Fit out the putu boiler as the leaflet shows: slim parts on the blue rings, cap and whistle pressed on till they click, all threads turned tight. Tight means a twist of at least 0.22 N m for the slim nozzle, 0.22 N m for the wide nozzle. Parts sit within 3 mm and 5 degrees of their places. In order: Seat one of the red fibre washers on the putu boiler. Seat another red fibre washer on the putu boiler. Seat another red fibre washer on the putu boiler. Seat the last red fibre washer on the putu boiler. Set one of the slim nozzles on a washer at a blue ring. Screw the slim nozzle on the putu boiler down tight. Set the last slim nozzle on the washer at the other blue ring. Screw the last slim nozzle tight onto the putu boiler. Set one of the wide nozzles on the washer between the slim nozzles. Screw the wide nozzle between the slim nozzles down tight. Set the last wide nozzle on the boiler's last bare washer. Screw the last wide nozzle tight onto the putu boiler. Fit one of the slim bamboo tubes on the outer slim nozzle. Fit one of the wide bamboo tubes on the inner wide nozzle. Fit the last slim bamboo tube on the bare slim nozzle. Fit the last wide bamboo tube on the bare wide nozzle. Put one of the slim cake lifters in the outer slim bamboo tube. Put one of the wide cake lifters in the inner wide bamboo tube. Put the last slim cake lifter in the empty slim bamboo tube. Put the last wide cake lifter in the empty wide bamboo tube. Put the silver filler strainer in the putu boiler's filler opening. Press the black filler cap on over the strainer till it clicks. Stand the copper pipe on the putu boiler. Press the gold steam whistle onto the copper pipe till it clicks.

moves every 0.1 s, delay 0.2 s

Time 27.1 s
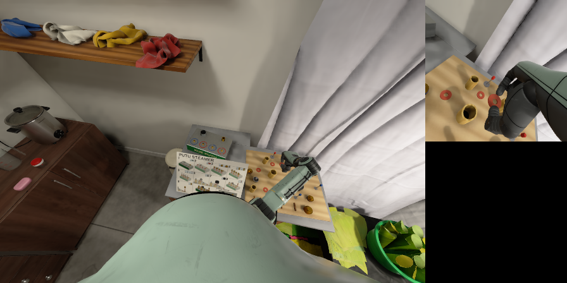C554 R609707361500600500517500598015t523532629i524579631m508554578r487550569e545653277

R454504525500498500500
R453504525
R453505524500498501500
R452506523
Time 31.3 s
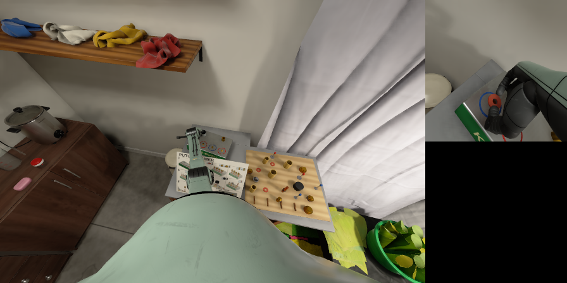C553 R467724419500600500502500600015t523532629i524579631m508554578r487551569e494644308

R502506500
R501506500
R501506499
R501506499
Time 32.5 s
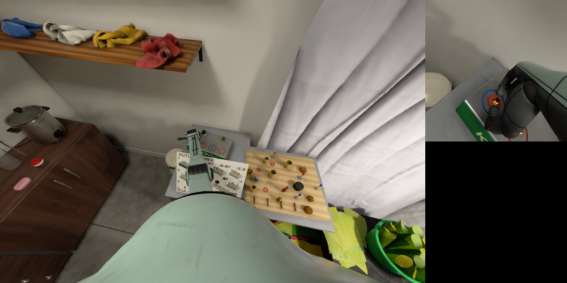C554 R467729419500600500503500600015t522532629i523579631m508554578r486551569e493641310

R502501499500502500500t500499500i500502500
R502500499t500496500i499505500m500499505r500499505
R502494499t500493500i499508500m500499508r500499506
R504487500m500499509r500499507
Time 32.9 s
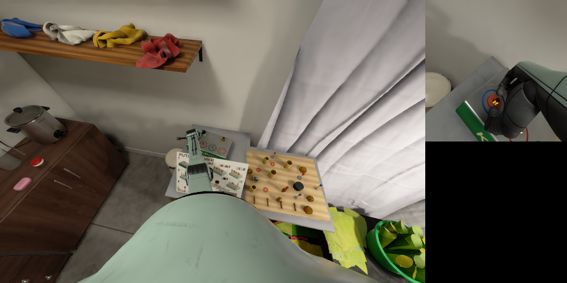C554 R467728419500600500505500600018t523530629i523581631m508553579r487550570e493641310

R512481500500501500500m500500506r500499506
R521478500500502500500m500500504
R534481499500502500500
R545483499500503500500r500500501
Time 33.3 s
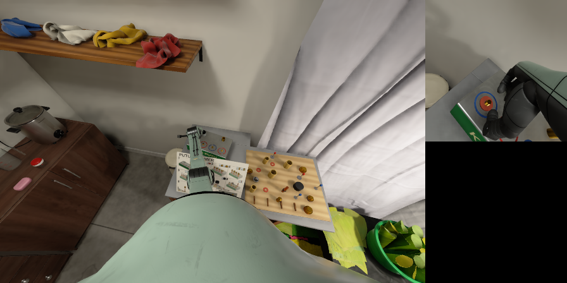C554 R472720419500600500507500600027t522524629i522587631m508552588r487549579e496645306

R551489498499504500500
R554494498499504500500
R555497497499504500500
R555497495499504500500
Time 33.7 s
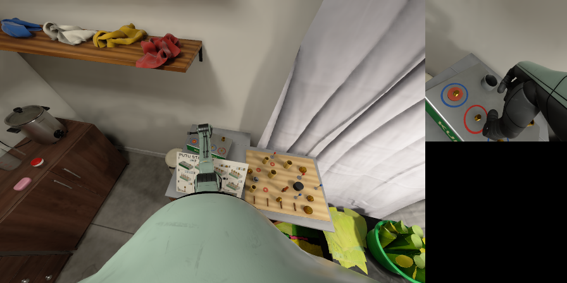C553 R490715418500600500511500599027t522524629i522587631m508552589r487549579e502648303

R555497493500505500500
R555498490500505500500
R554498488500504500500
R553498486500505499500
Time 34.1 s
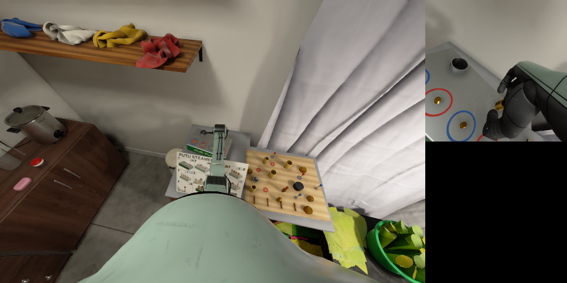C554 R518712415499600500519500598027t522524629i522587631m508552589r487549579e513650299

R552498483499505499500
R550498480499505500500
R549497476500505500500
R547498472500505500500
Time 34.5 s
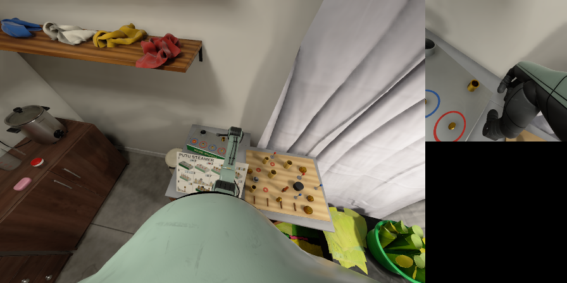C554 R540710407500600500526500596027t522524629i522587631m508552589r487549580e521653294

R544498468499505500500
R542498465499505499500
R539498463499505499500
R536498460499505500500
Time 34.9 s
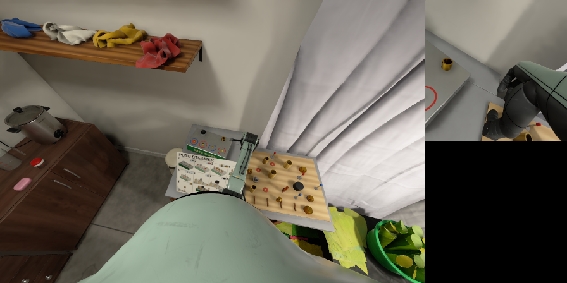C554 R558709395500600500533500594027t522524629i522587631m508552589r487549580e524655288

R533498457499504500500
R531499455499504500500
R528500454499505500500
R526503454499505500500
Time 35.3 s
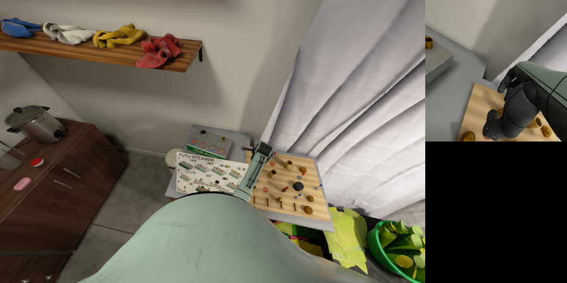C554 R575707374500600500540500592027t522524629i522587631m508552589r487549580e526661273

R524510454499504500500
R521518456499504500500
R518528460499503500500
R515538465499503500500
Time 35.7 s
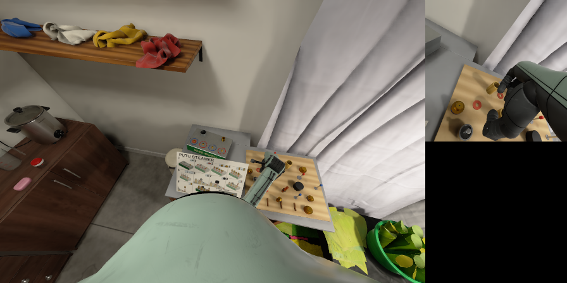C553 R585710353500600500547500588027t522524629i522587631m508552589r487549580e523664262

R513543469499503500500
R512543472500502500500
R511539476500502499500
R509532480
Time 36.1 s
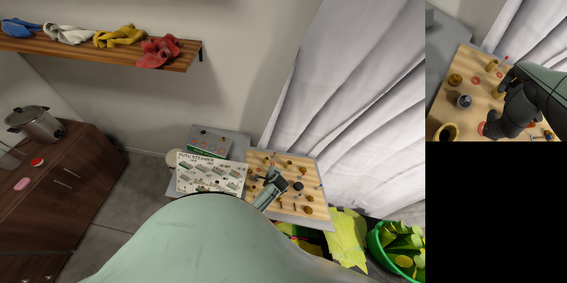C554 R591727339499600500550500587027t522524629i522587631m508552589r487549580e520665255

R506523485499501500500
R504516491
R503509496
hold
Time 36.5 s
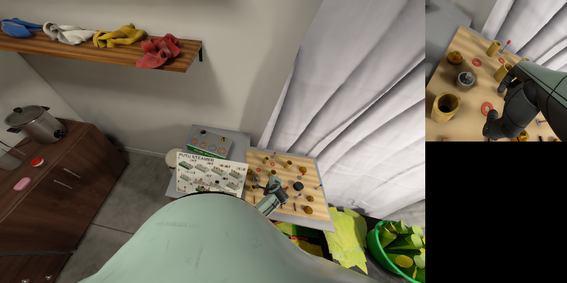C553 R594737332500600500552500586027t522524629i522587631m508552589r487549580e520666254

hold
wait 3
R501504501
hold
hold
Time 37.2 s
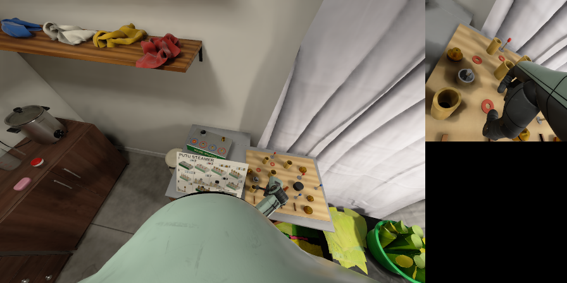C554 R594737331500600500552500586027t522524629i522587631m508552589r487549580e520666254

hold
R501510500
R502516500
R502518501
R502518501
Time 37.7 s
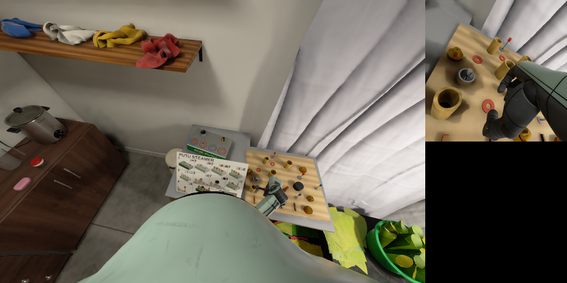C553 R594740331500600500552501586027t522524629i522587631m508552589r487549580e520665254

R501515500
R501510500
R502506500
R501505500i499501500
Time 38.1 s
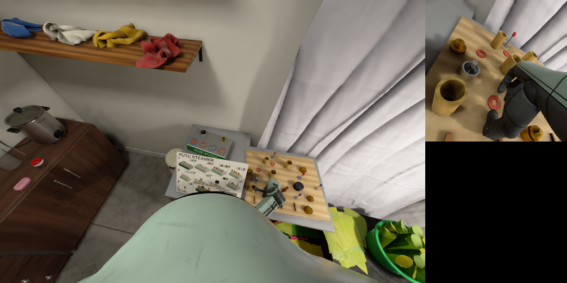C554 R594745331500600500552500586027t522524629i522587630m508552589r487549580e521665255

R501505500500500500500
hold
Rt500502500i500499501
Rt500506500i501496501
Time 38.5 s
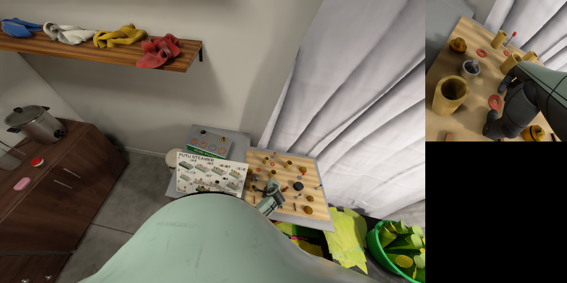C553 R594746332500600500552500586027t522524629i522587630m508552589r487549580e521665255

hold
Ri501495501
Ri500495500
Rt500502499i500495500
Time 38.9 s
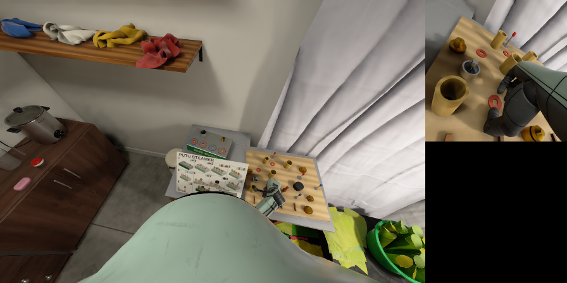C554 R594745332500600500552499586020t522529629i523584630m508552589r487549580e521665255

Ri500495500
Rt500503500i501496501
Rt500501501i500501501
Rt500501500i500499500m500500499r500500499
Rt500502498i500497498m500500496r500500496
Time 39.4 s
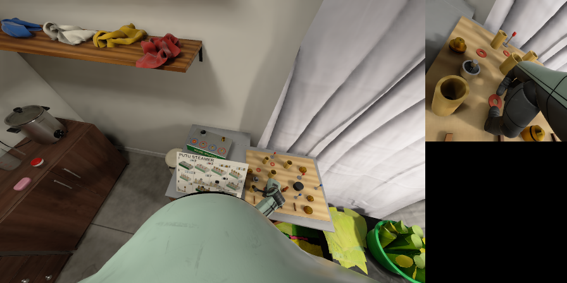C553 R594745332500600500552499586015t522531629i524579631m508552589r487549580e521665255

R501501500i500497499
R501496501t500503499i500496499m500500496r500500496
R501488503m500500496r500500497
R499482505500499500500i501495499m500500496r500500497
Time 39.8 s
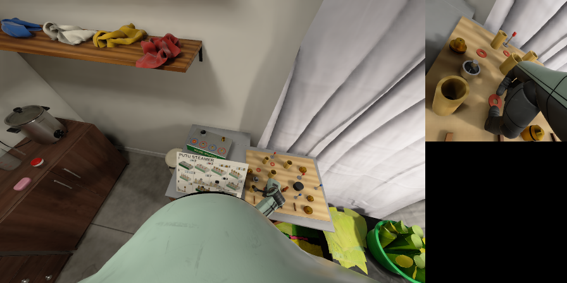C554 R594744331500600500552500586015t522532628i523579630m508553585r487549576e521665254

R496477511500497500500m500500496r500501497
R493474518500496500500
R491470524500495501500m500500497r500501497
R488466529500494501500
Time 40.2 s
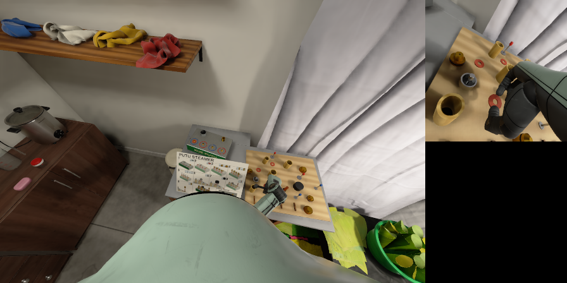C553 R592733336501600500549499587015t522532629i523579631m508553581r487549572e520665255

R487463532500493501500
R486463533500492501500
R483468536500491501500
R480474540500491501500m500501499r500501499
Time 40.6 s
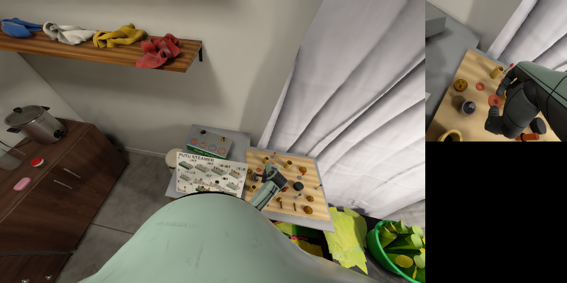C553 R585716350501600500539500592015t522532629i523579631m508553579r487550570e522664259

R476485544500490500500
R473494545500489500500
R471500544500488501500
R468504543501488501500
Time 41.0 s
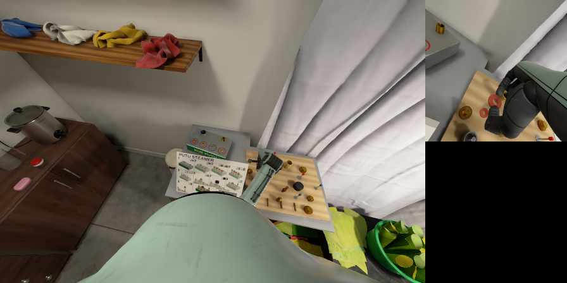C553 R575708366501600500527500596015t522532629i523579631m508553578r487551569e525663267

R465506541501488501500
R463508538501488501500
R461509535501488500500
R458508533501488500500
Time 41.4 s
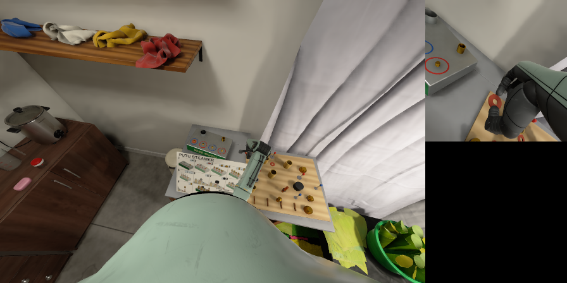C554 R557709386500600499506500600015t522532629i523579631m508554578r487551569e526658280

R456508530501488501500
R454509526501489501500
R453509523501489500500
R452509521501488500500
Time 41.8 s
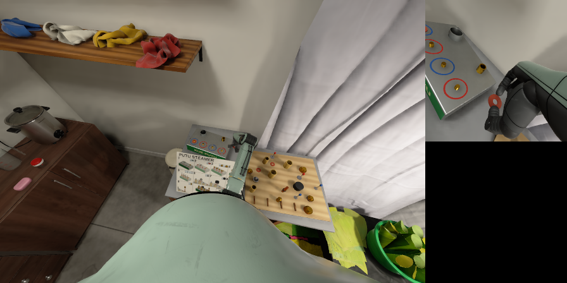C554 R537712399500600500488500599015t522532629i523579631m508554578r487551569e523655289

R450509518500488501500
R450510515500489501500
R451512514501490501500
R452514512501490501500
